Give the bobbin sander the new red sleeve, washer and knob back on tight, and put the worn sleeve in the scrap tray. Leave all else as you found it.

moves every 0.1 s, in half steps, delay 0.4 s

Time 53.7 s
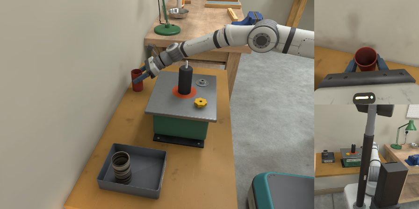C538 R470642482416553490488500599052e594575445

R515392480500498500500
R528398468500496500500
R540408452500496500500
R548420440500496500500
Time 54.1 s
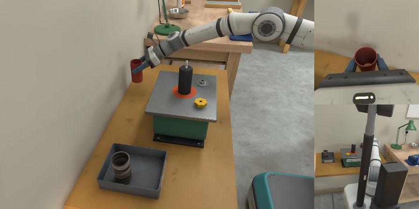C538 R470628482416553490489500599052e595566444

R553428431500496500500
R555430431500494500500
R555430431500494500500
R555432431500494500500
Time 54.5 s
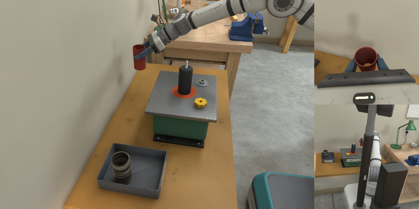C538 R476609475416553489487500599052e600545440

R557432430499494498500
R557432430499494498500
R555430431500494500500
R555432431500494500500
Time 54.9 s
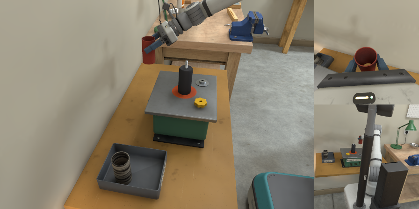C538 R488593459416552486483499599052e612519430

R557434430500494500500
R558440427499494498500
R562456421
R564476420500496500500
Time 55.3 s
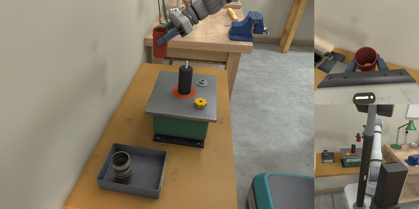C538 R500579446417552483479500598052e624504421

R559502424500496500500
R548522440500496500500
R528542464
R512548486
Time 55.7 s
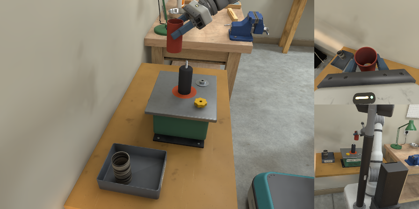C538 R512570430417553480477500597052e637494412

R499534498
R498514501
hold
hold
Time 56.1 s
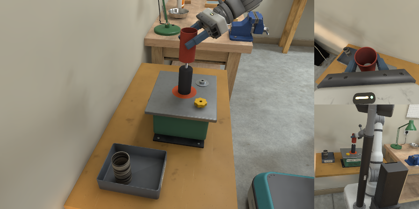C538 R519576422418553479475499597052e640492409

hold
R501510502
R501520502
R499528503
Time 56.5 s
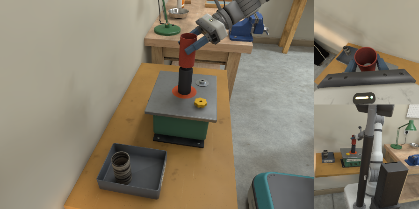C538 R519578422418553479475500597052e639492409

R498530501
R500544500
R500562500
R498578501
R500584500
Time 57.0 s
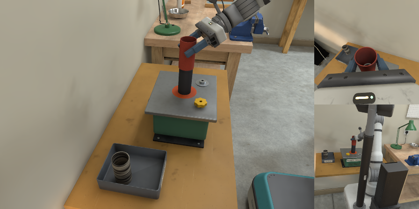C538 R519582422418553479475500597052e637493410

R501576502
R501562502
R501542502
R498526501
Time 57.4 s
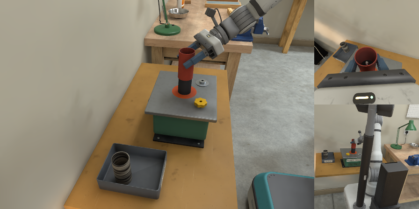C538 R519593422418553479475500597052e631497412

hold
hold
R500506500500500500522
hold
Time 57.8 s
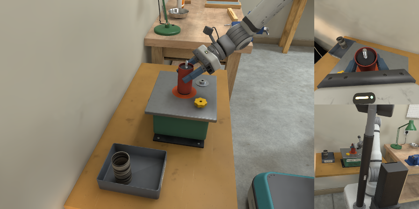C538 R519606422418553479475500597052e623503415

hold
R498500501
hold
hold
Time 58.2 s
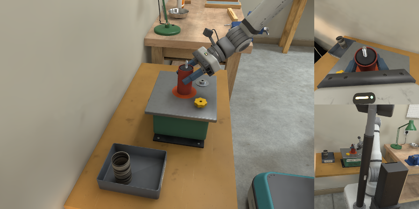C538 R519607422417552478475500597052e622503415

R504500500
R524500505
R547500512
R572500526
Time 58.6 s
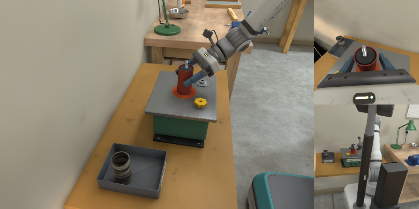C538 R519607422418552478475500597074e622504415

R587504534501500497500
R590508546500500496500
R584514553501500493500
R565514550
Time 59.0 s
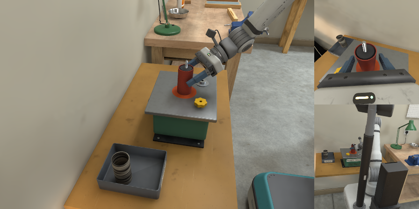C538 R525608424418552478475500597074e626501417

R549512538500500496500
R527506521501500497500
hold
hold
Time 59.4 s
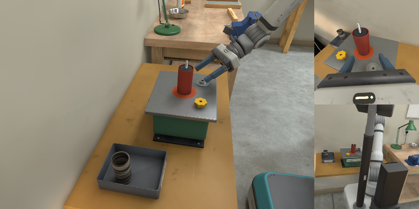C538 R540609432419554479475500597074e632498420

R499500498
hold
hold
hold
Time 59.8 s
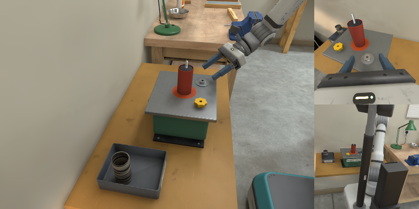C538 R547611437420556479475500597074e635498423

R484518498500500500466
R469536494
R466542493
R479530496
R493514499
R497508499500500500465
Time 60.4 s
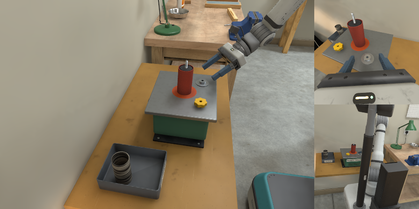C538 R545613437420556479475500597074e631500424

hold
R499502498
R500500500
hold
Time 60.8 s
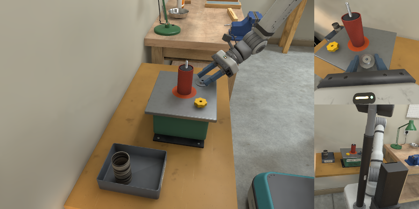C538 R541618436420556479475500597038e627503425

hold
hold
R500500500500500500490
hold
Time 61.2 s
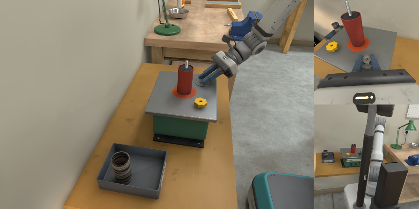C538 R541618436420556479475500597024e627503425

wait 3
R500488500
R500472500
R500448500
R502430499
R502410499
R501398497
R497392497
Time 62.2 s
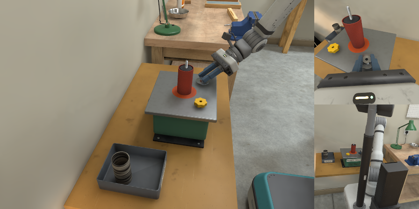C538 R541614436420556479475500597023e630501424

R488398492
R464418476
R439444459
R421472447
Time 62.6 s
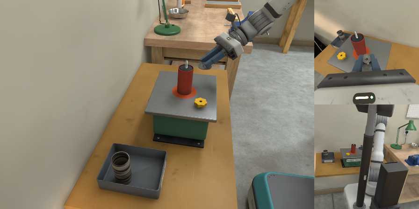C538 R541594436420556479475500597023e643492416

R421492447
R439508461
R464520476
R485516491
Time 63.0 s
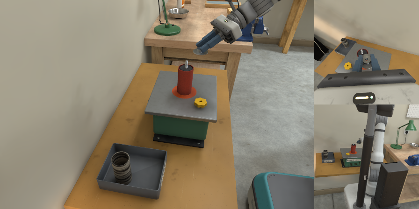C538 R532582430420556479475500597023e646490412

hold
hold
R502500499
hold
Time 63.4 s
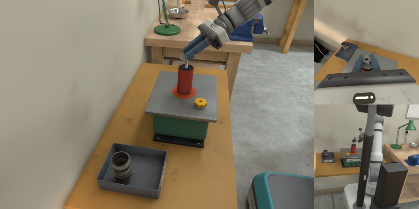C538 R521585423420556479475500597023e637493410

R500502500
R502504499
R502510499
R502516499
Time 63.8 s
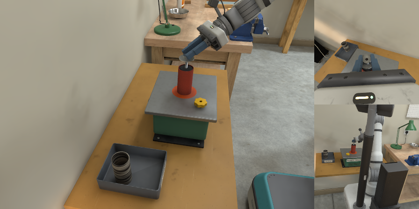C538 R521585423420556479475500597023e637493410

R500524500
R500532500
R500532500
R500526500
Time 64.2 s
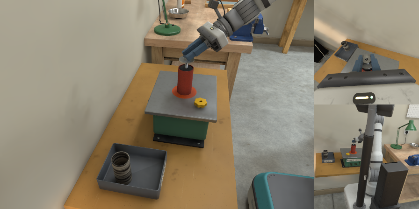C538 R521586423420556479475500597023e637494410

R500518500
hold
hold
hold
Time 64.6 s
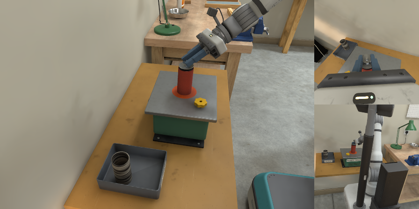C538 R521593423420556479475500597023e633496412

R500502500499500498521
hold
hold
hold
hold
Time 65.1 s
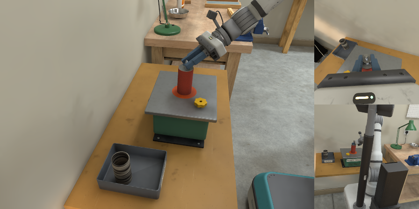C538 R521594423420556479475500597024e632496412

hold
R500492500
R500480500
R505460502504498498500
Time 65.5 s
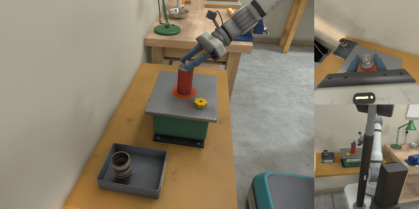C538 R521594423420556479475500597044e632496412

R512442503512492497500
R517434499523484492525
R520436491536476487500
R519458483548464479500
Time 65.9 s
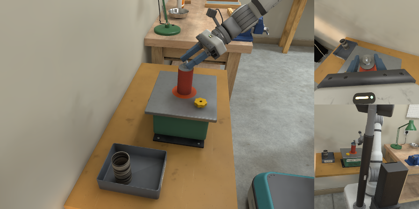C538 R522590423420557479474500597044e635495411

R517484473557452475500
R514506468560444472500
R515512465559438470500
R519512463556432469500
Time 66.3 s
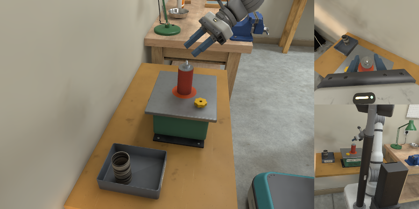C538 R525578421429567481458481589044e643490407

R520510465551428467500
R517510464546424465500
R517508464539422464500
R516510462532422464500
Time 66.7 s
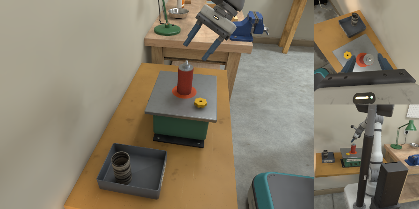C538 R528579414451586486422464551069e641491403

R518514462527420462500
R516536467520430465500
R511570476512446473500
R507596486505468482500
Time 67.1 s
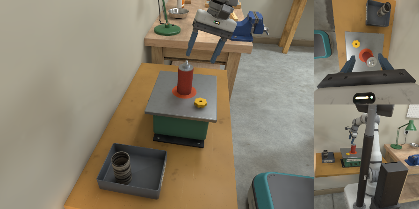C538 R531581408475597493403475501069e635493401

R504608494
R501598497499496498500
R500580500
R500550500
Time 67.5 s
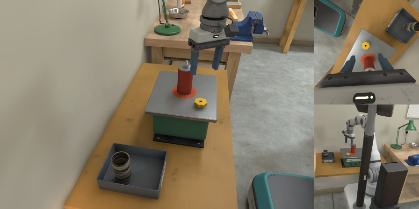C538 R534591402498600500410498457069e624499398

R501524502
hold
hold
hold
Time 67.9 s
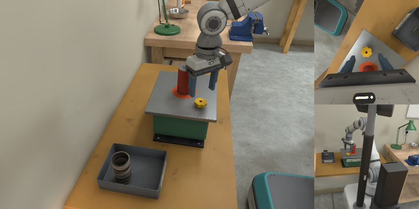C538 R534609402501600500412500453069e617505398

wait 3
R501522497500500500487
R501542497
R501550497
R500538500
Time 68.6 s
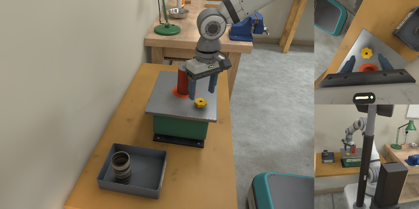C538 R534611402500600500411500454069e616506398

R500524500
R500512500500502500476
R500506500
hold
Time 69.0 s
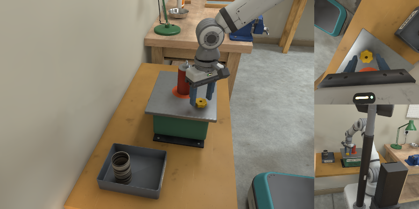C538 R534619401500600500411500454056e613509398

hold
hold
hold
R500502500500500500490
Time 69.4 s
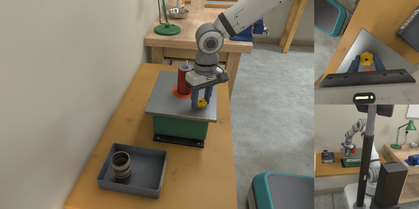C538 R534621401500600500411500454040e612509398

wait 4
R500488500
R500472500500496500500
R500444500500476500500
R503426501500452500500
R500412500500430500500
R500410500500414500500
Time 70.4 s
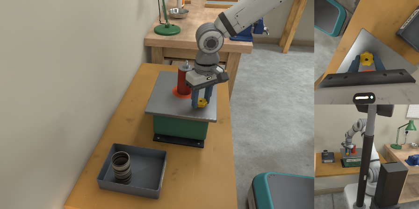C538 R534618401500600500411500454040e613509398

R500418500500400500500
R503430501500390500500
R501438502500386500500
R499440503500384500500
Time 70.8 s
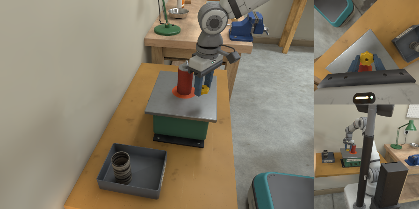C538 R534604401500600500433500426040e617505398

R497450508500384500500
R493464514500384500500
R487482525500384500500
R482492534501384502500
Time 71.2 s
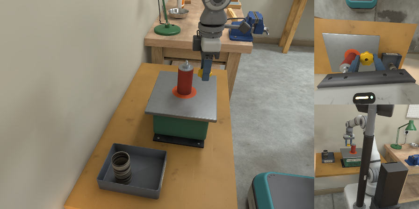C538 R534589402500600500513500401040e623500397

R482498538500384500500
R482498538500384500500
R479500537500384500500
R479500537501384502500
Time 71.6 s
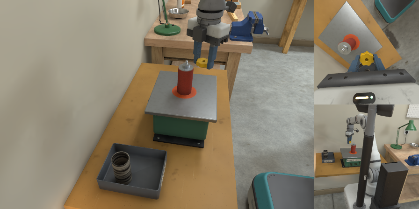C538 R532584406500600500580500440040e622501399

R482500538499386503500
R482500538499386503500
R482500538500386500500
R482500534501392502500
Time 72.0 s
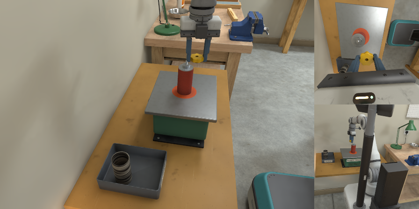C538 R528584414501600500599499516040e618504402

R487512525501420502500
R492522517501452502500
R497520508500478500500
R498510501
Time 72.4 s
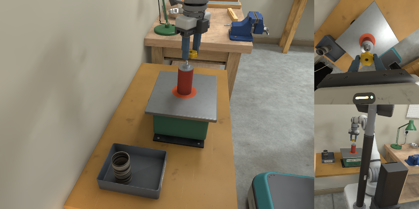C538 R524584421500600500559500581040e615508406

R500500500500498500500
R502498499
hold
R499500498
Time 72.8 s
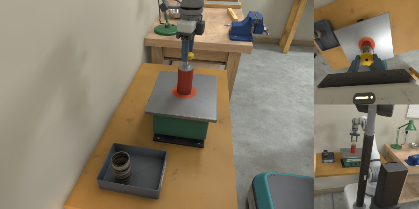C538 R523588424500600500540500592040e613509407

R500502500
R500508500
R500516500
R500518500
R500518500
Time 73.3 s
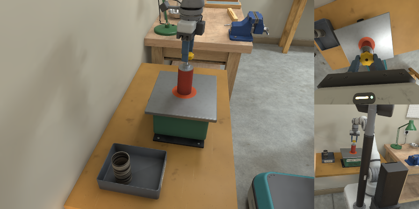C538 R523588423500600500539500592040e613509407

R502514499500526500500
R502508499500574500500
R502506499500614500500
R502506499499630498500
